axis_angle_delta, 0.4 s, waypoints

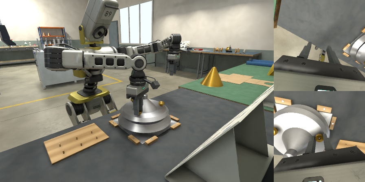R 516 -103 926, 0 0 -100, 26 -97 0, 26. L 420 340 1002, 0 0 -100, 21 -98 0, 52. Base. Camera 911 -529 1224, -65 69 -34, 73 68 -1

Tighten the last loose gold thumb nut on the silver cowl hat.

right rotation: 0.00 0.00 -1.00 18.1; gripper: 0.0
left position: 0.0 0.0 0.0
base: 0.0 0.0 0.0
